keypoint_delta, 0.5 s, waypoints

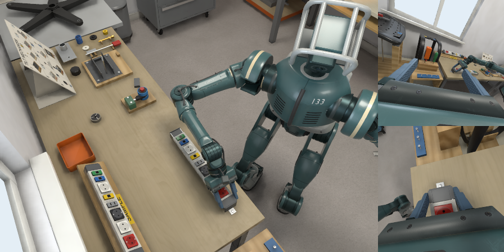R 126 1092 502, 30 80 -51, -85 -1 -53, 58. L 632 855 352, -98 7 -20, -21 -15 97, 110. Base. Camera 1893, -2 78 62, 100 2 0

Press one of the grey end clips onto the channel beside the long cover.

R503518495490503500506505510 L499501498500500499500501500 B500500500
